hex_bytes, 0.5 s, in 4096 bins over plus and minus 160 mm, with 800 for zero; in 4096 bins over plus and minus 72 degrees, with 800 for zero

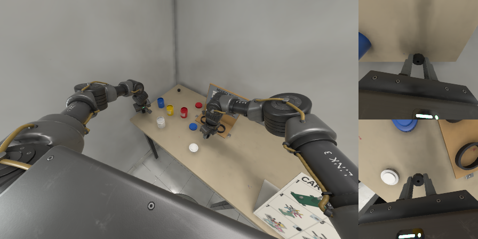R 175 658 389, -1 100 -1, 84 1 55, 27. L -280 691 630, -18 94 29, -84 0 -54, 27. Base. Head 20 52. Camera 727, 0 79 62, 100 0 0

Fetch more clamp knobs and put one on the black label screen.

800800800800800800FFF77A7FE696800800800FF4800800800800800
